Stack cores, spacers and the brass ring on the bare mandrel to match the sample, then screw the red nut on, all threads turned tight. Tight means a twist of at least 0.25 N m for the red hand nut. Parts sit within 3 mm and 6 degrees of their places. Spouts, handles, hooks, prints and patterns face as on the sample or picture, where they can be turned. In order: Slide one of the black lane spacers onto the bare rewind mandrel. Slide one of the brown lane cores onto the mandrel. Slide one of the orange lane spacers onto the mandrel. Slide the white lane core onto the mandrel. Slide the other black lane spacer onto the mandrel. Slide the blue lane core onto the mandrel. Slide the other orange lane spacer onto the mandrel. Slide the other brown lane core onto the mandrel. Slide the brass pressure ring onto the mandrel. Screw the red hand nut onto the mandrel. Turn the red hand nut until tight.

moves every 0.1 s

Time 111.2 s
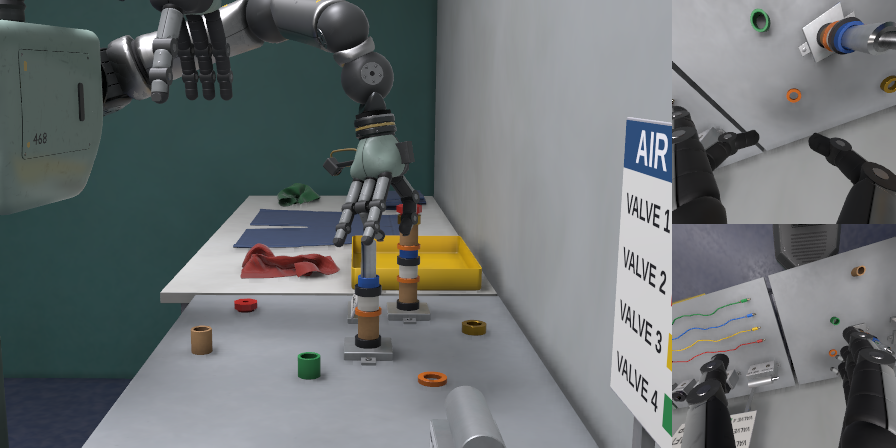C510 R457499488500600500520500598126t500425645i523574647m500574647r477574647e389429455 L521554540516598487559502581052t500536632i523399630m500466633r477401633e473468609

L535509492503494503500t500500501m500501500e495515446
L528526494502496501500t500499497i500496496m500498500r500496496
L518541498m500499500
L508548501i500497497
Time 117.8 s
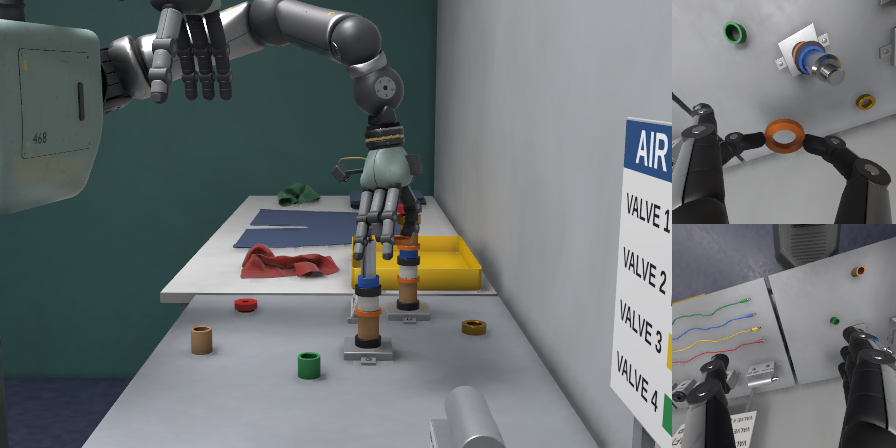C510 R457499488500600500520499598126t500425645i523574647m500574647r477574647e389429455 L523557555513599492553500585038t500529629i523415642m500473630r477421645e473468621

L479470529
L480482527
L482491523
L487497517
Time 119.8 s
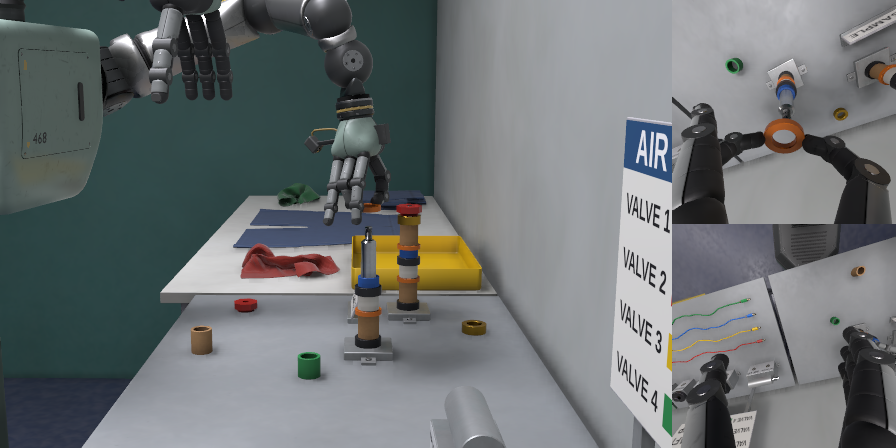C510 R457499488500600500520500598126t500425645i523574647m500574647r477574647e389429455 L513549569513599492553500585038t500528629i523415642m500473631r477422645e468463638

L500516501
L500519501
L500519501
L500516501
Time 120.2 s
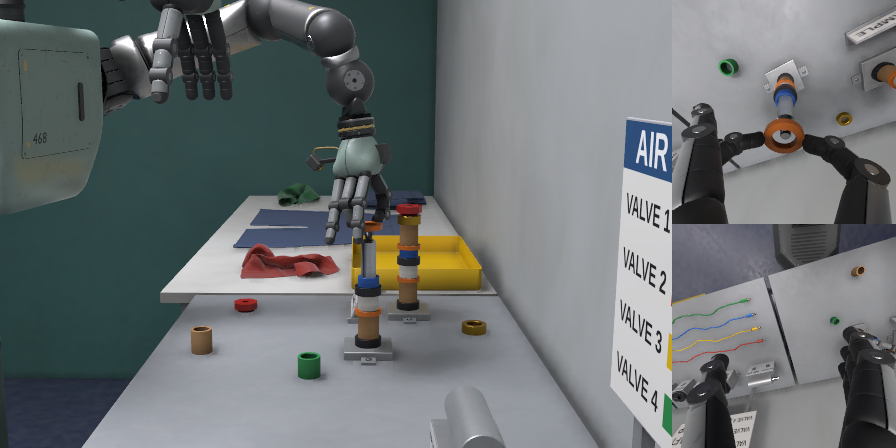C510 R457499488500600500520500598126t500425645i523574647m500574647r477574647e389429455 L514558569513599492553500585038t500528629i523415642m500473631r477422645e470466637

L499514501
L499513501
L499512501498500497500
L499511501496500493500
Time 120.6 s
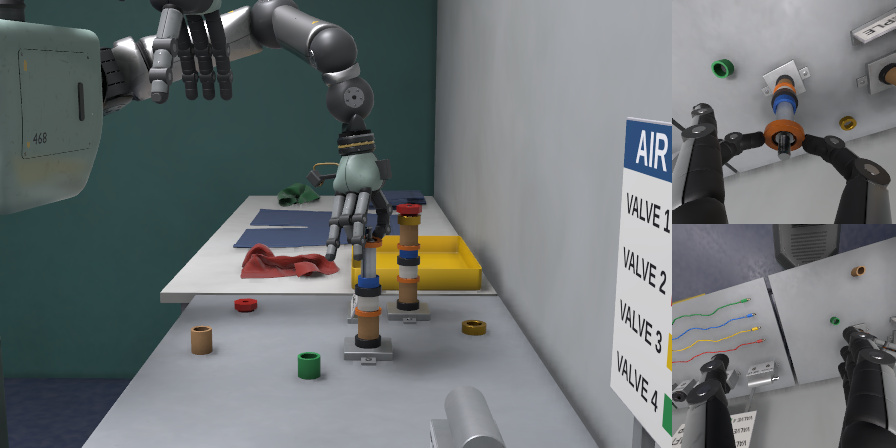C510 R457499488500600500520500598126t500425645i523574647m500574647r477574647e389429455 L514564569514599491553500585038t500528629i523415642m500473631r477422645e471470639

L499509501493500489500
L499508501491500486500
L499508500491500485500
L500508500491500485500e494512523
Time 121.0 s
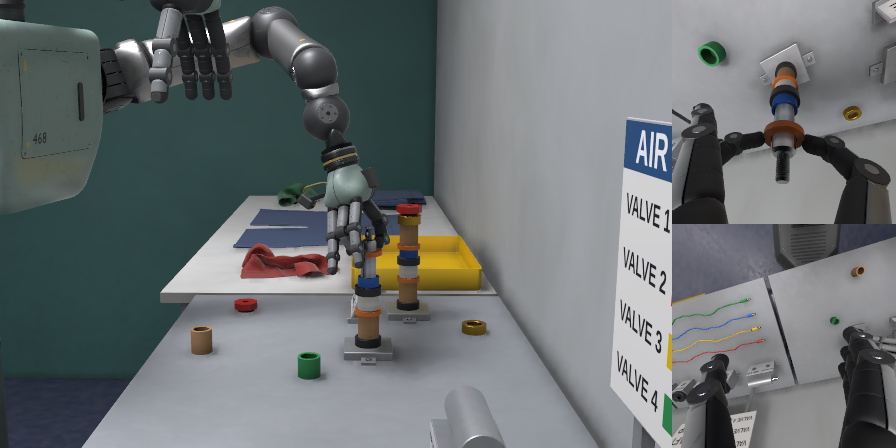C510 R457499488500600500520500598126t500425645i523574647m500574647r477574647e389429455 L514568569533592480553500585038t500528629i523415642m500473631r477422645e469475649

L500508500490500485500
L500508500490500485500
L499511500492501488500t500496499m500507497
L499511500495501492500
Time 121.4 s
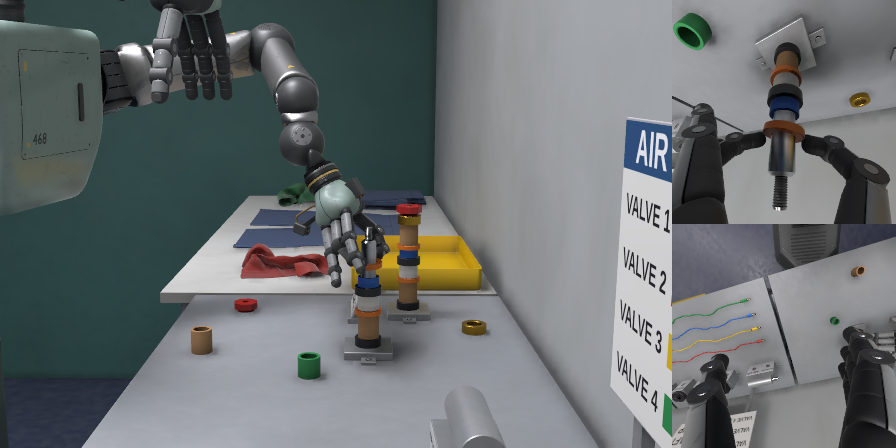C510 R457499488500600500520500598126t500425645i523574647m500574647r477574647e389429455 L515572569550580468553501585036t500527628i523415642m500474631r477422645e466482659

L499510500498500496500
L499508500
hold
L499501500
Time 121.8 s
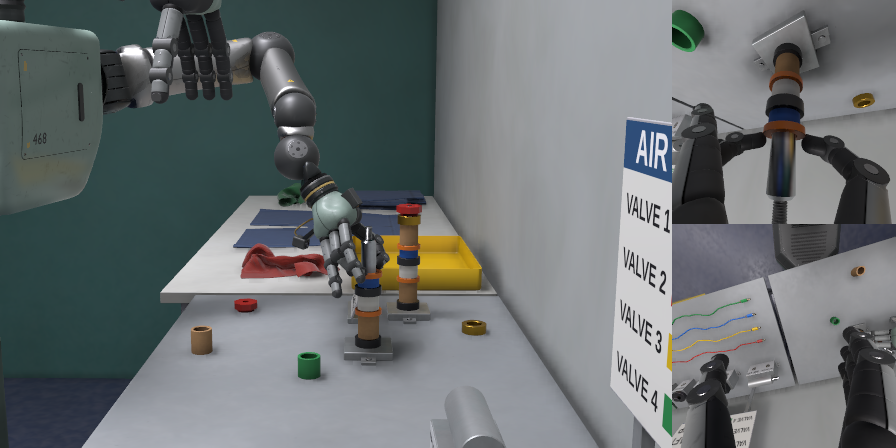C510 R457499488500600500520500598126t500425645i523574647m500574647r477574647e389429455 L515575569553578467553500585036t500527629i523415642m500474630r477422645e466485661

L499501500500500500500
hold
Lt500496499i500496497m500506499
Lt500500504m500501504r500496498
Lt500517516i500488492m500484515r500488494
Lt500537518i500489493m500463518r500484490
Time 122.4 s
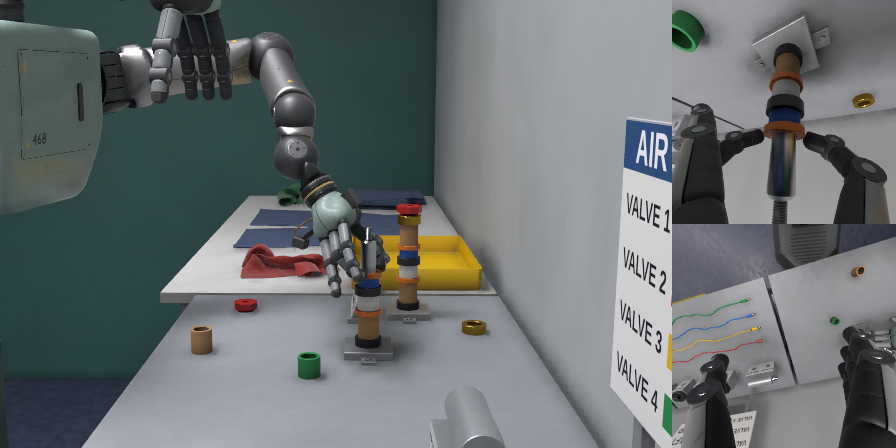C510 R457499488500600500520500598126t500425645i523574647m500574647r477574647e389429455 L514576569553578467553500585051t500535639i523411640m500466640r477415642e466485661

Lt500542512i500484488m500457511r500483489
Lt500530503i500490492m500471503r500485489
Lt500515499i500492493
Lt500509498m500494499
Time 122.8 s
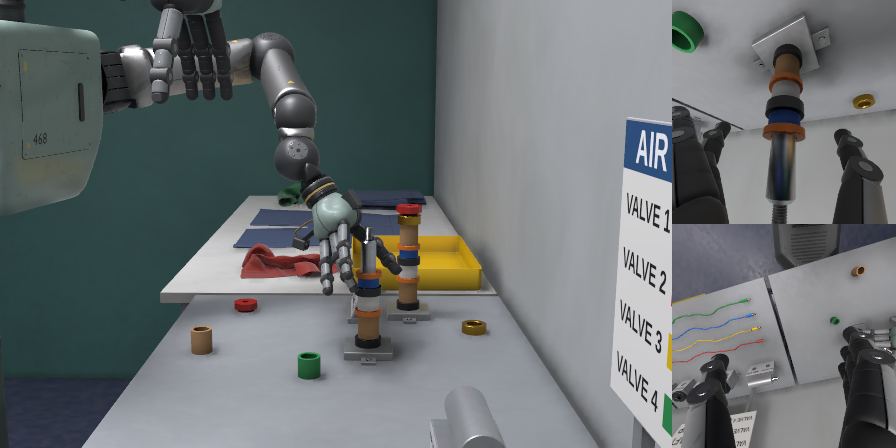C510 R457499488500600500520500598126t500425645i523574647m500574647r477574647e389429455 L515576569553578467553500585124t500571646i523399631m500429647r477399630e466486660

hold
L499499501t500499499m500500499r500499499
L495498503t500494499m500505499
L488496506t500490500m500508500
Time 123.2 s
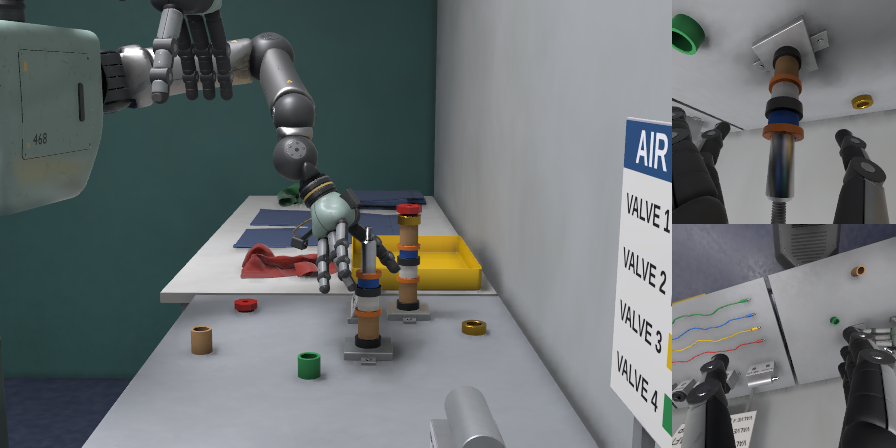C510 R457499488500600500520500598126t500425645i523574647m500574647r477574647e389429455 L513575570553578467553500585121t500569645i523397629m500431647r477398629e466486661

L477494511t500490499m500510500e492495512
L467493514500499501500t500491500m500510500e490493514
L461497510502496505500t500493500m500511500e498490500
L457502505503492510500t500494500m500511500e508488483
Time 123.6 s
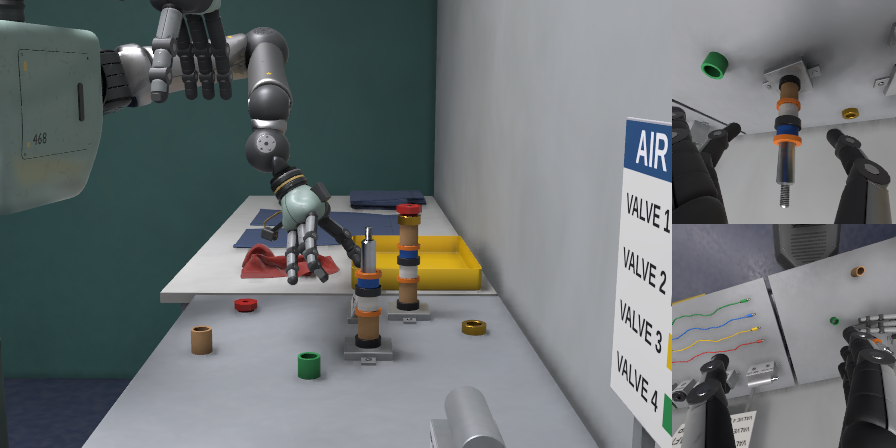C510 R457499489500600500520500598126t500425645i523574647m500574647r477574647e389429455 L499574575551581470549502587098t500559646i523397629m500444647r477398629e463483665

L457506500504490512500t500495500m500511500e514486470
L456510497504489513500t500494499m500512500e516485463
L455511496505489513500t500493499m500512500e517490459
L455510496505489513500t500492500m500512500e515491460
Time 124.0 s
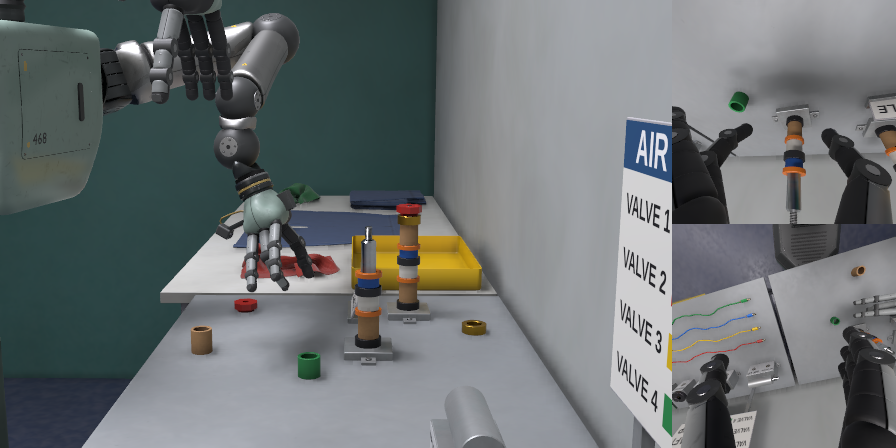C510 R457499488500600500520500598126t500425645i523574647m500574647r477574647e389429455 L479578574538591482534504594078t500553645i523397629m500457647r477398629e469477651

L454510497504489514500t500492500m500505500
L456510497504489513500t500491500m500505500
L455511497504489513500t500491500
L455511496504489514500t500491500
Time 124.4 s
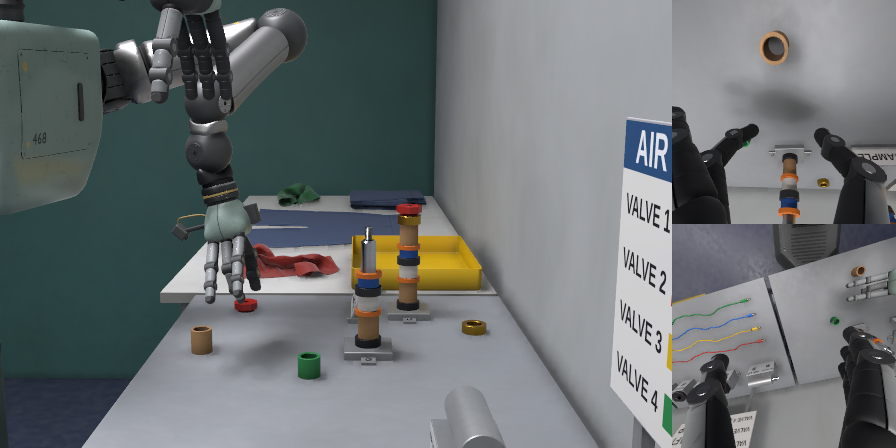C510 R457499488500600500520500598126t500425645i523574647m500574647r477574647e389429455 L460583573522597493518503598063t500544645i523397629m500463647r477398629e474476635

L456511497504489514500t500501500m500504500e506506474
L460512497503490512500t500498500i500503503m500509499r500503503e505508477
L470516498502492509500t500498500i500501500m500500499r500499500
L481518499501495506500t500498500m500499500
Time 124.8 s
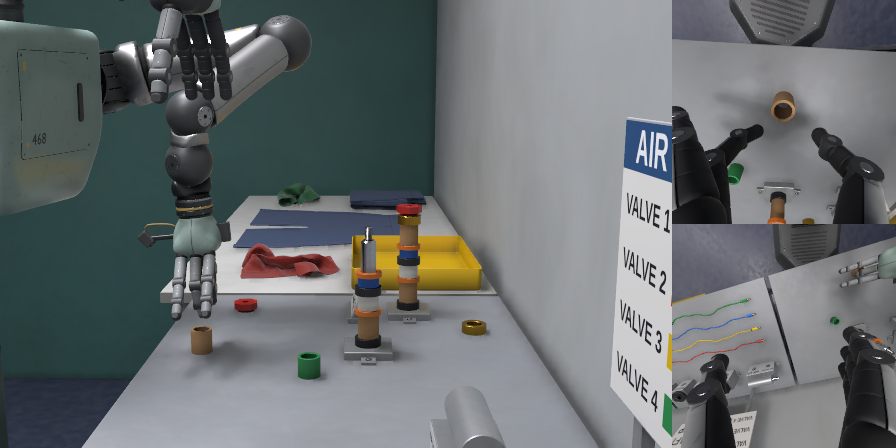C510 R457499488500600500520500598126t500425645i523574647m500574647r477574647e389429455 L445589572507600499504500600056t500541645i523399631m500468646r477397629e476480625

L491515500t500496500m500495501r500499499
L496511501500500501500i500496496
L499505501i500496496m500498500
Li500496496r500498498
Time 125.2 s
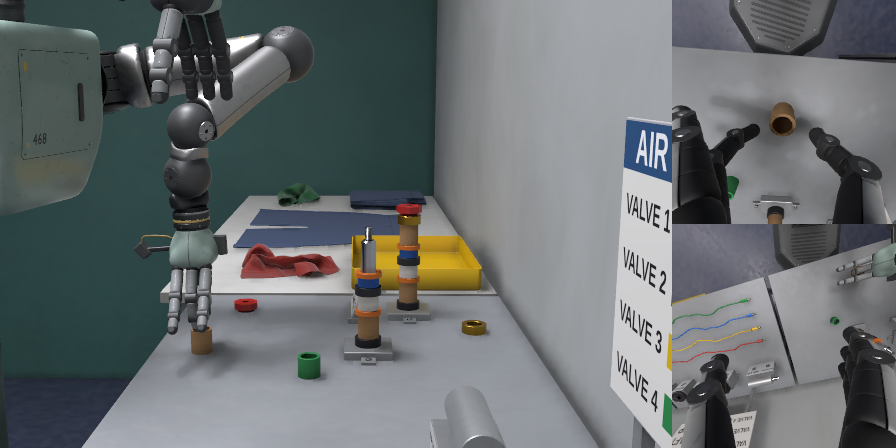C510 R457499488500600500520500598126t500425645i523574647m500574647r477574647e389429455 L443593572505600500503500600057t500538645i523401633m500464647r477399631e477485623

hold
hold
Lr500497497
Li500496496
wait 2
L499504500t500496500i500495496m500504500r500498498
L500510499t500495500m500505500
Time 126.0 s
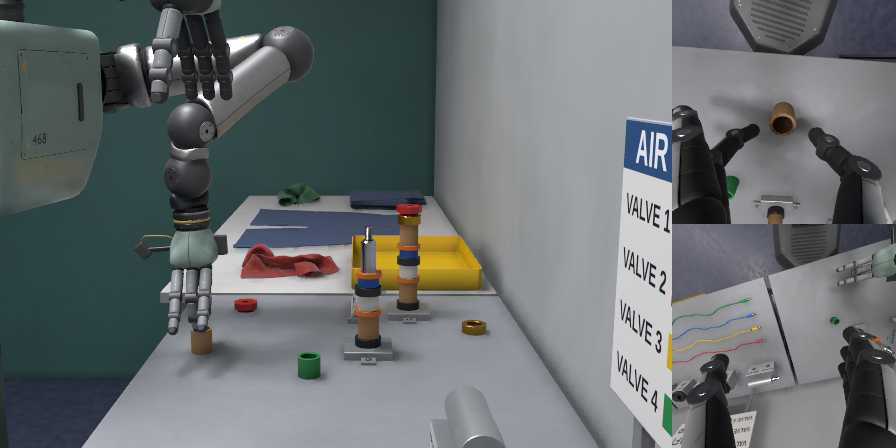C510 R457499488500600500520500598126t500425645i523574647m500574647r477574647e389429455 L443594572505600500503500600056t500538645i523402633m500464647r477399631e477486623

L500514499t500495500m500505500
L500515499t500494500m500505500
L499513500t500494500m500505500
L499508500t500494500m500505500
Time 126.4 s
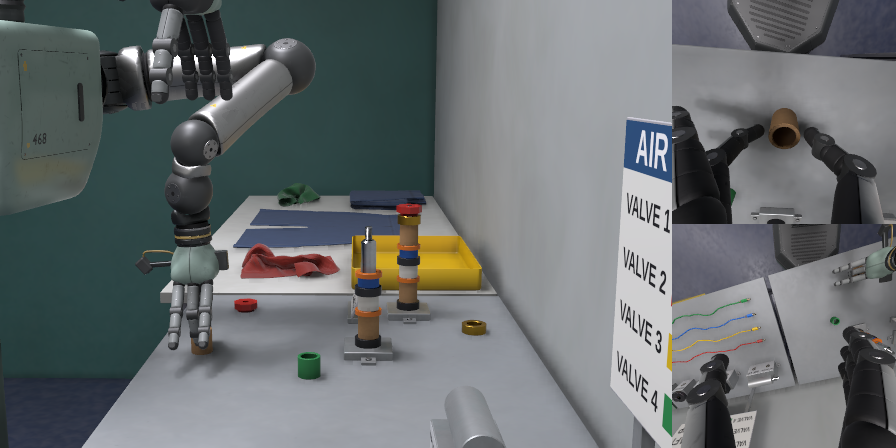C510 R457499488500600500520500598126t500425645i523574647m500574647r477574647e389429455 L444600571505600500503500600044t500532645i523398630m500470647r477400632e478491622

L499504500t500494500m500505500
Lt500494500m500505500
Lt500494500m500505500
Lt500494500m500505500
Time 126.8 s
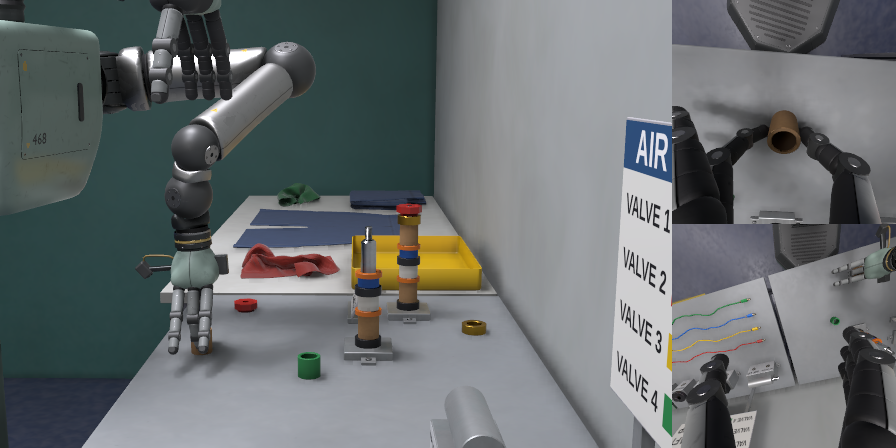C510 R457499488500600500520500598126t500425645i523574647m500574647r477574647e389429455 L444601571505600500503500600033t500526645i523398630m500475647r477400632e478492622

Lt500498499m500502499
Lt500496498i500501500m500507498r500498499
Lt500493497i500503503m500512496r500502501
Lt500491497i500506505m500514496r500506504
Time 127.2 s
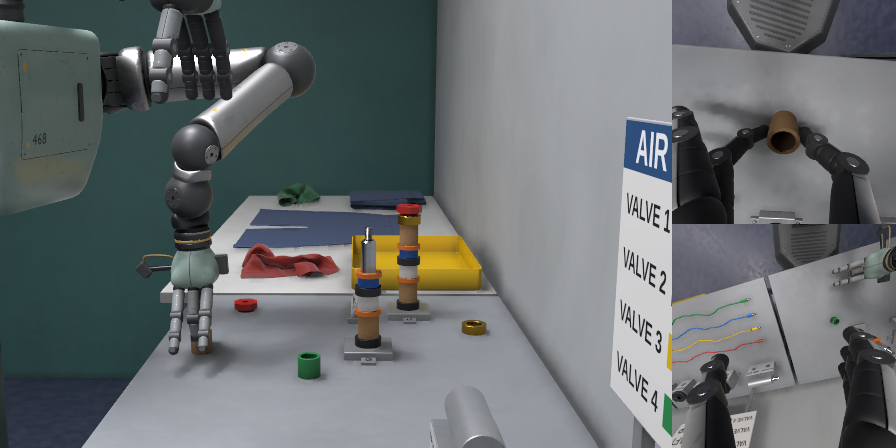C510 R457499488500600500520500598126t500425645i523574647m500574647r477574647e389429455 L444601571505600500503500600031t500524645i523400632m500476647r477400631e478492622

Li500507505r500506505
Li500507505r500506505
Li500507505r500507504
Li500507504r500507504
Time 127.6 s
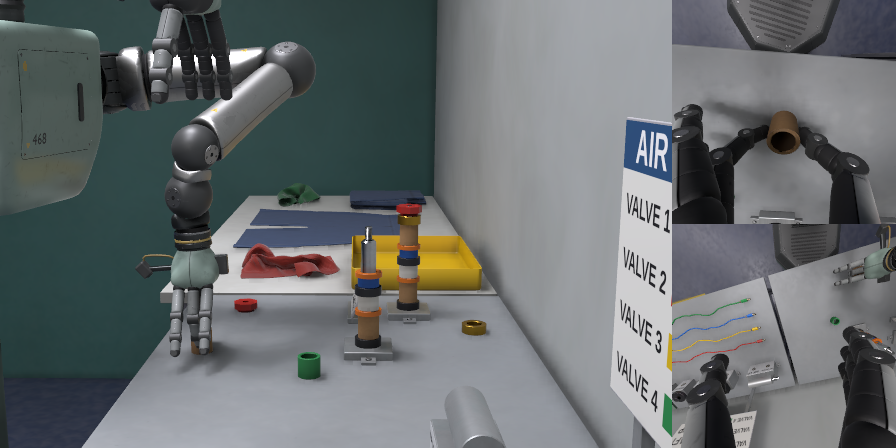C510 R457499488500600500520500598126t500425645i523574647m500574647r477574647e389429455 L444601571505600500503500600029t500524645i523409638m500477646r477408638e478492622

L499499501i500507504r500507504
L499496501r500507504
L499492500i500506503r500507504
L499488500r500507504
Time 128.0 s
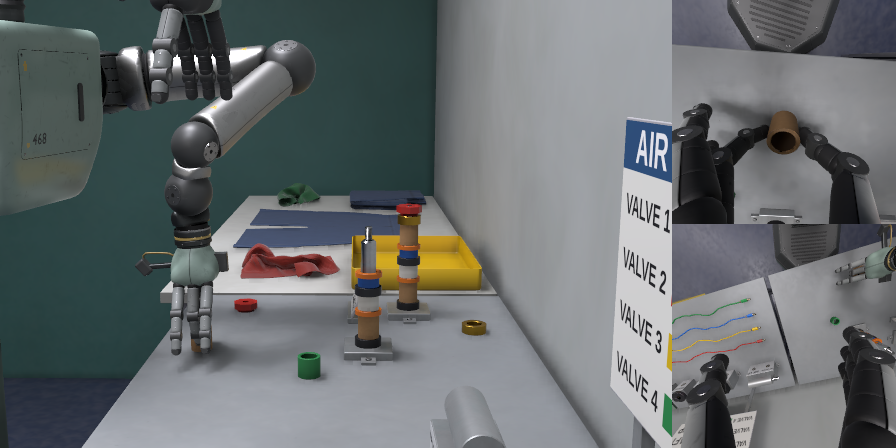C510 R457499488500600500520500598126t500425645i523574647m500574647r477574647e389429455 L444600571505600500503500600029t500524645i523416642m500477646r477416642e478491622

L500483500e498484501
L507474496i500504502r500504502
L516467490
L526467484
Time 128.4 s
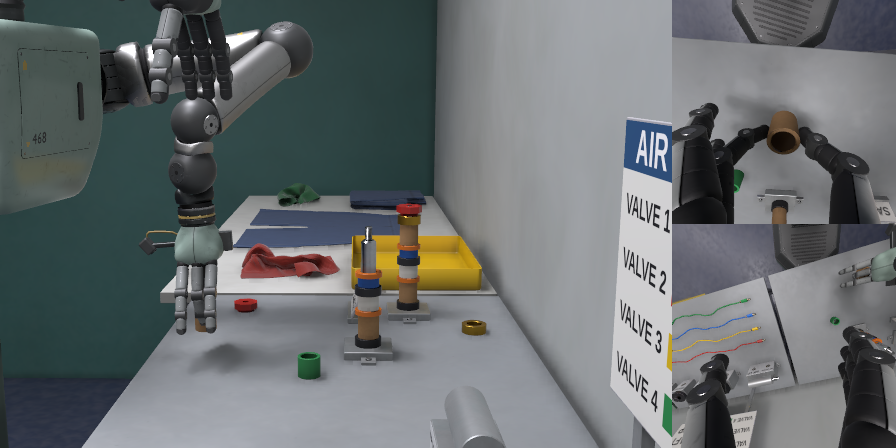C510 R457499488500600500520500598126t500425645i523574647m500574647r477574647e389429455 L447589569505600499503500600029t500524645i523421645m500477646r477421645e477482624

L532469480
L535470481
L537468485e493478503
L537466493
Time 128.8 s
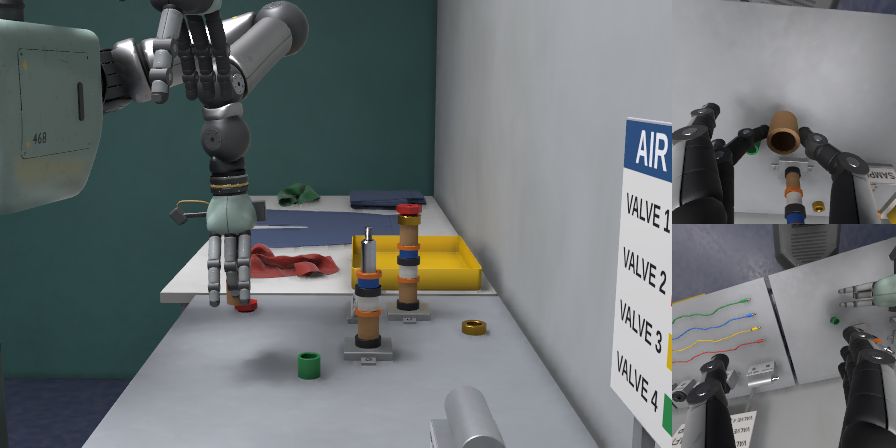C510 R457499488500600500520500598126t500425645i523574647m500574647r477574647e389429455 L463576561505600500503500600029t500524645i523422645m500477646r477422645e474472625

L536464498
L535465504e489475510
L536464508e485468508
L535463509
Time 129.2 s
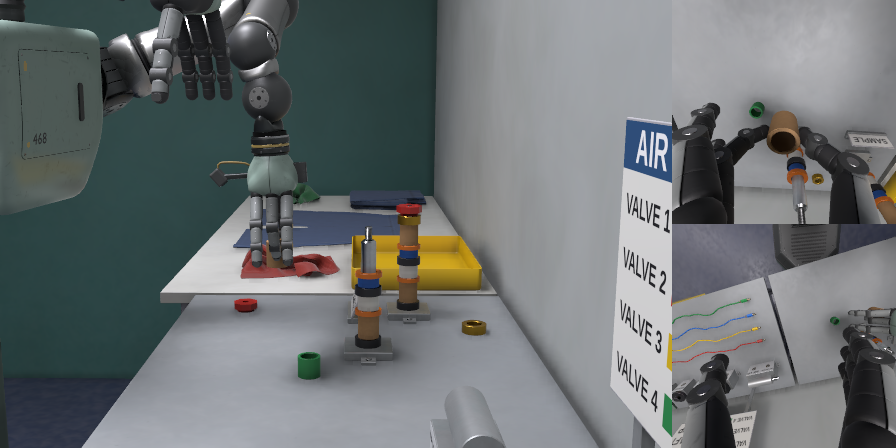C510 R457499488500600500520500598126t500425645i523574647m500574647r477574647e389429455 L479560562505600499503500600029t500524645i523422645m500477646r477422645e469461630

L534464509
L535465509
L535465509e487477495
L536469509e488477490
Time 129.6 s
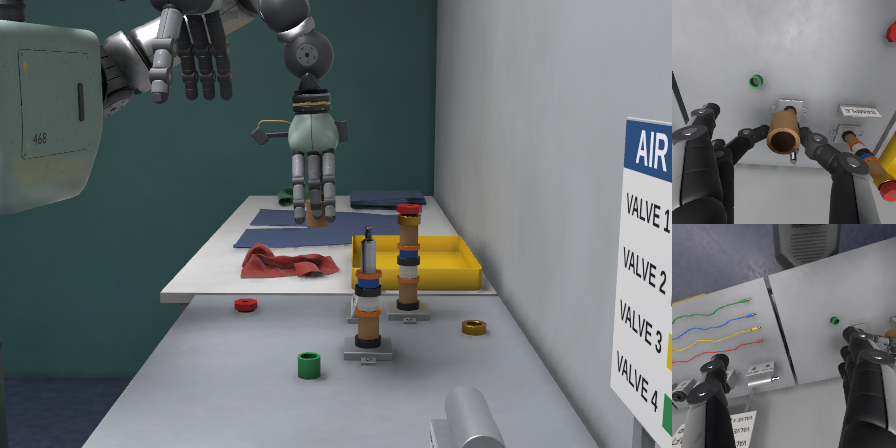C510 R458499488500600500520500598126t500425645i523574647m500574647r477574647e389429455 L495545565505600499503501600029t500524645i523422645m500477646r477422645e464452632

L536474508e494487488
L533484508
L528494507
L520499506
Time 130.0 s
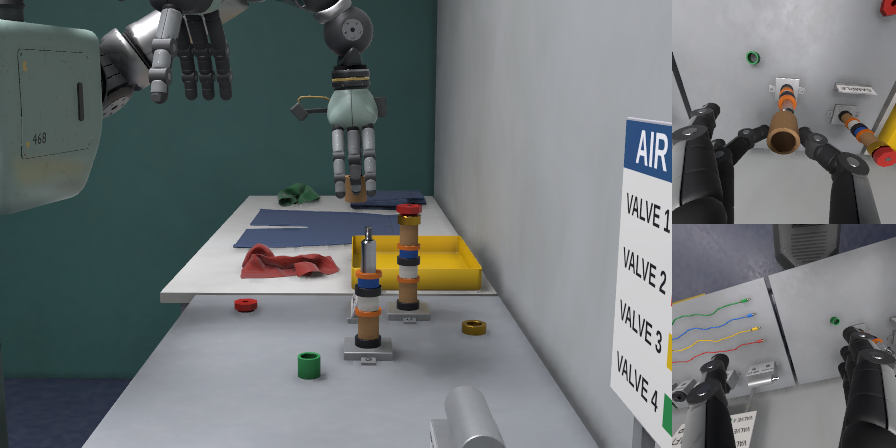C510 R457499488500600500520500598126t500425645i523574647m500574647r477574647e389429455 L510538568505600499503501600029t500524645i523422645m500477646r477422645e463449628

L511500504
hold
hold
hold
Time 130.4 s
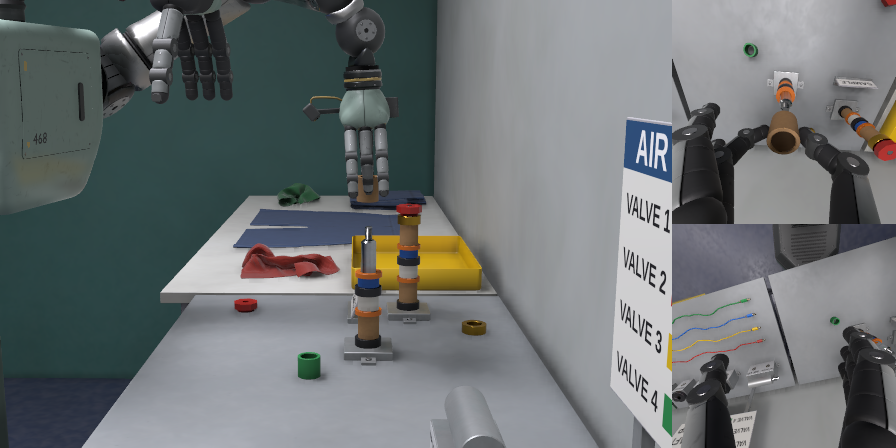C510 R457499488500600500520500598126t500425645i523574647m500574647r477574647e389429455 L513538569505600499503500600029t500524645i523422645m500477646r477422645e463450627

L499499500
hold
hold
hold
hold
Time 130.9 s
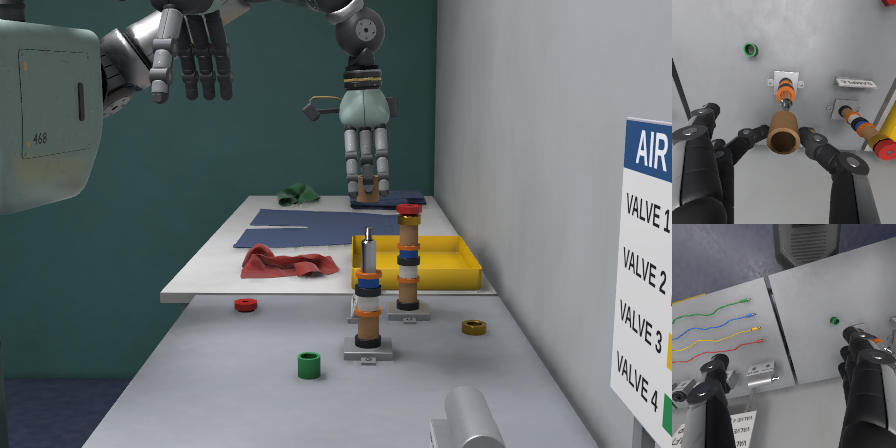C510 R457499488500600500520500598126t500425645i523574647m500574647r477574647e389429455 L513538569505600499503500600029t500524645i523422645m500477646r477422645e463450627

L499505501
L499511502
L500517502
L500520502
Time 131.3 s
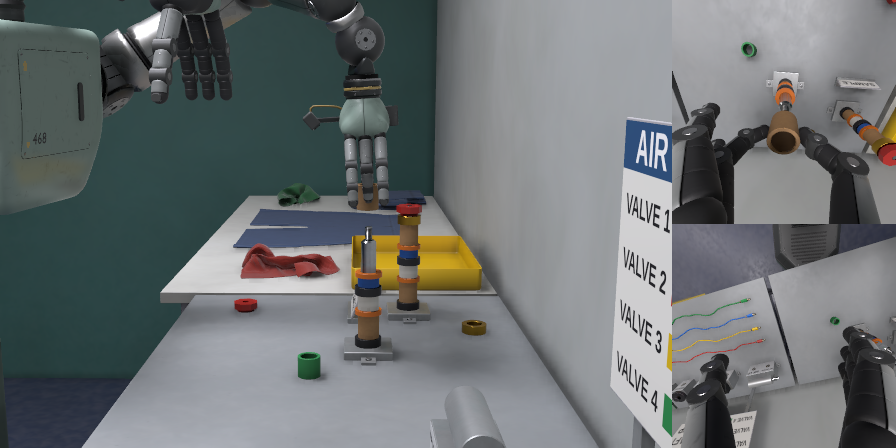C510 R457499488500600500520500598126t500425645i523574647m500574647r477574647e389429455 L513543570505600500503500600029t500524645i523422645m500477646r477422645e465452628

L500521502
L500519502
L499516501
L499513501
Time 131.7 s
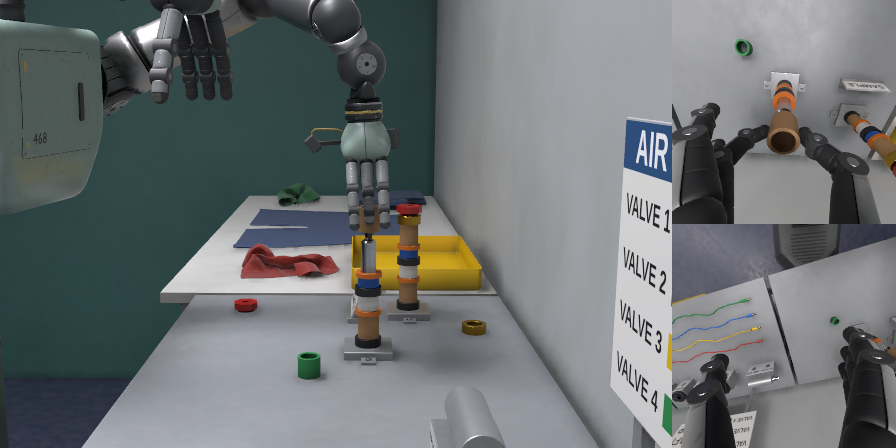C510 R457499488500600500520500598126t500425645i523574647m500574647r477574647e389429455 L514551570505600500503500600029t500524645i523422645m500477646r477422645e467457628

L498513501e503505497
L499514501
L499517500
L499520501
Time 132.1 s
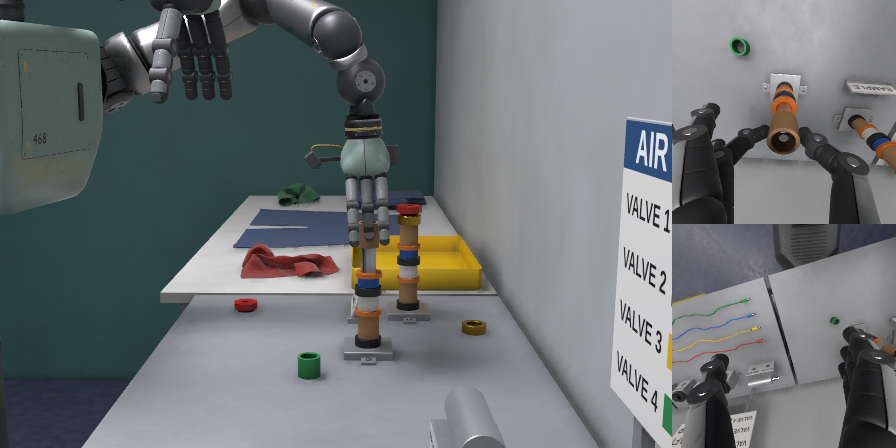C510 R457499488500600500520500598126t500425645i523574647m500574647r477574647e389429455 L513558570505600500503500600029t500524645i523422645m500477646r477422645e469460628

L500520501
L499518500
L499513500
L499508501
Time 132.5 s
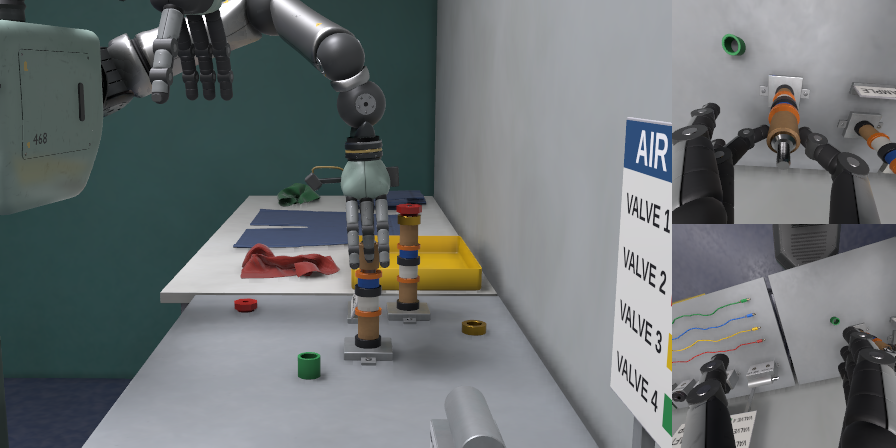C510 R457499488500600500520500598126t500425645i523574647m500574647r477574647e389429455 L513566570505600500503500600029t500524645i523422645m500477646r477422645e471464627

L499503501
hold
L499499500
hold
Lt500494499m500511497
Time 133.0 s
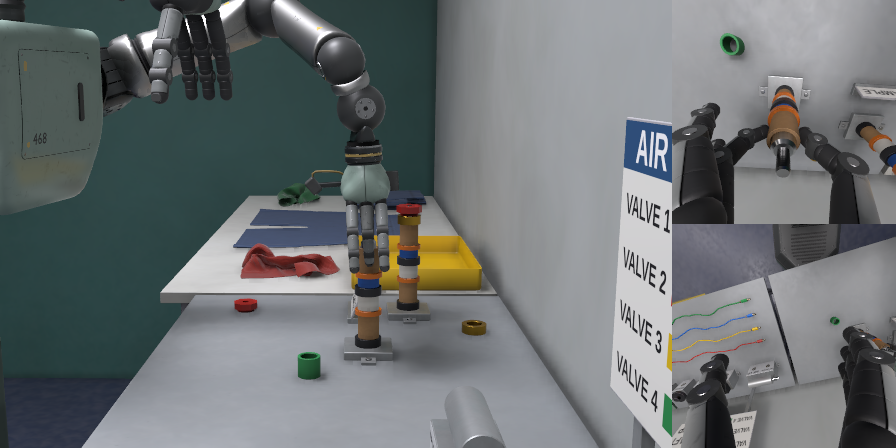C510 R457499488500600500520500598126t500425645i523574647m500574647r477574647e389429455 L513567570505600500503500600029t500524645i523422645m500477646r477422645e471465627

L499499501500499500500t500498499m500504499
L498499501t500501500m500499500
L492497501
L486495501500501500500t500501500m500499500
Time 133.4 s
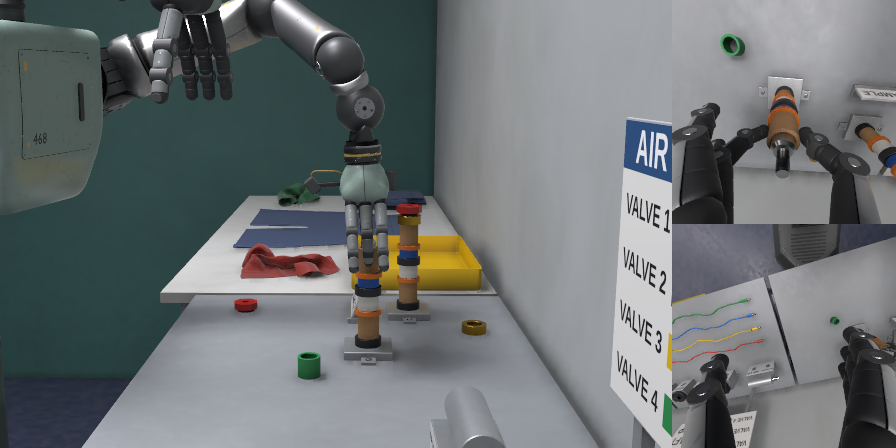C510 R457499488500600500520500598126t500425645i523574647m500574647r477574647e389429455 L512567570505600500502500600032t500525645i523422645m500475647r477422645e471465628

L486492500500501499500m500499500
L492491498500500497500t500504500i500494497m500497500r500494497
L514494497500500496500t500507500i500486492m500493500r500486492e500497491
L537498498500500495500t500510500i500485491m500491500r500486492e503502483
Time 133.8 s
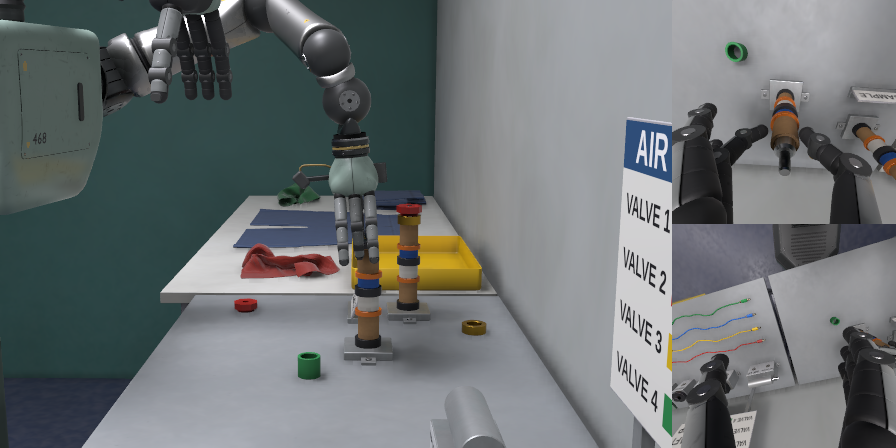C510 R457499488500600500520500598126t500425645i523574647m500574647r477574647e389429455 L509564569508600499503500600036t500527645i523419644m500474647r477419644e470463629

L549501505500500494500t500512500i500487491m500489500r500487491e505508485
L550502514500500494500t500511500i500488491m500490500r500488492e507517495
L545502525500500494500i500491493r500491493e507519505
L541501532499500494500t500505500i500494495r500493495e506519511
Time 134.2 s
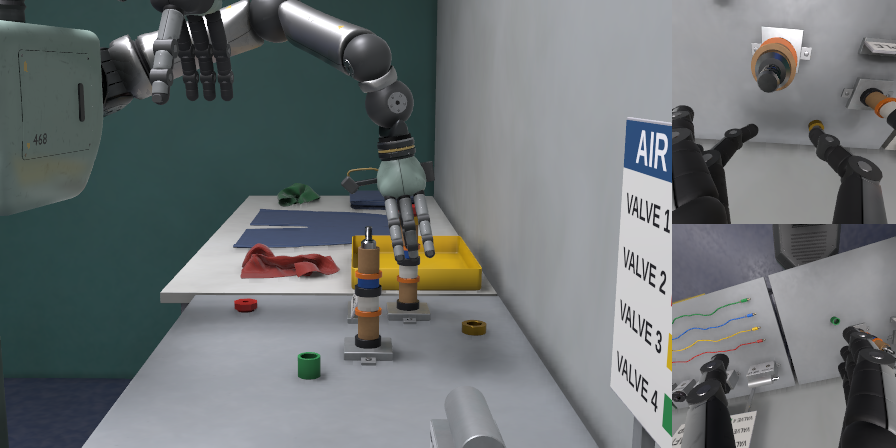C510 R458499488500600500520499598126t500425645i523574647m500574647r477574647e389429455 L533565575517599500503500600061t500540645i523401632m500461647r477401632e472468626

L540501535499500494500i500497497e504516512
L540502535500500494500e504515507
L539505533500500494500e505519505
L537512532500500494500e505522504
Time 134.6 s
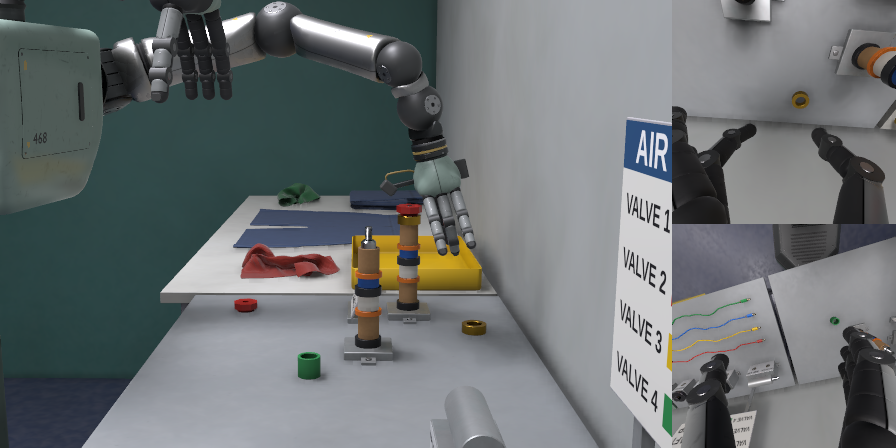C510 R457499488500600500520500598126t500425645i523574647m500574647r477574647e389429455 L551567590525597499503500600064t500542645i523398629m500460647r477398629e474475631

L530526526500500495500
L521539518500500496500
L510547509e507538494
L502548503
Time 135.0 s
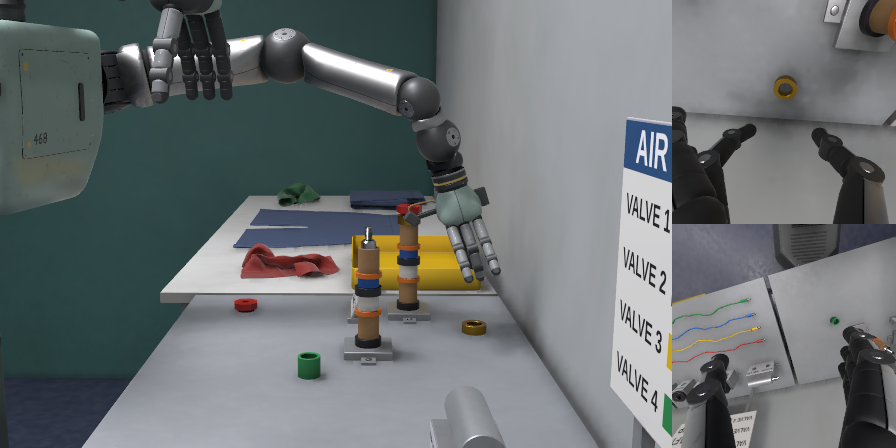C510 R457499488500600500520500598126t500425645i523574647m500574647r477574647e389429455 L562582598529596499503500600064t500542645i523398629m500460647r477398629e477488630

L499542500
L499533499
L498521499
L498512500
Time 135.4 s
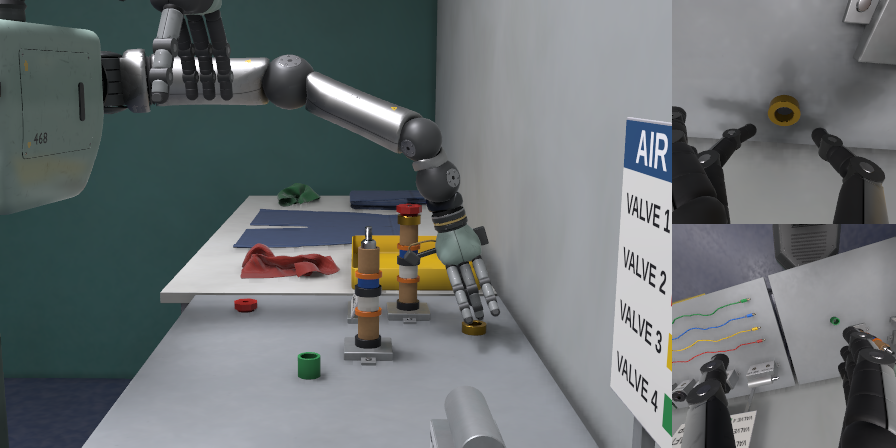C510 R457499488500600500520500598126t500425645i523574647m500574647r477574647e389429455 L562598598529596499503500600064t500542645i523398629m500460647r477398629e478498628

L499505500
hold
hold
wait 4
L498498501
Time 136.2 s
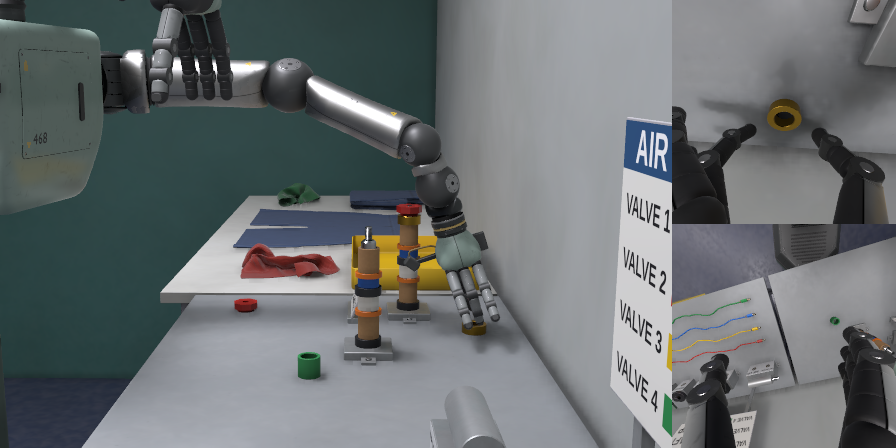C510 R457499488500600500520500598126t500425645i523574647m500574647r477574647e389429455 L562599598530595499503500600064t500542645i523398629m500460647r477398629e478499628

hold
hold
hold
L498505500t500497500m500504500
